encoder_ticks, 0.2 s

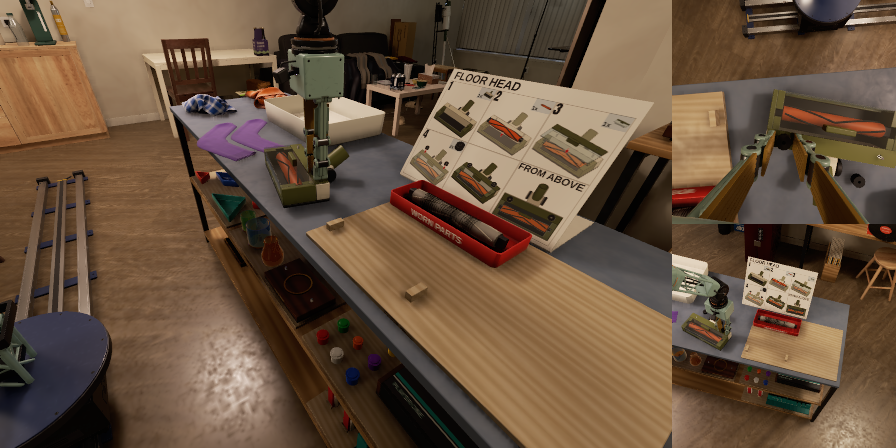R joints 23 53 86 0 41 -11, 848 -355 80, 0 0 -100, 21 98 0, 36. Torso joints 143. Base. Camera 486 -966 391, 47 68 -56, 83 -56 1
2314,2654,3022,2046,2515,1922,36,143,0,0,2048

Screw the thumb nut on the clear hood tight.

2314,2654,3023,2047,2514,1696,36,143,0,0,2048
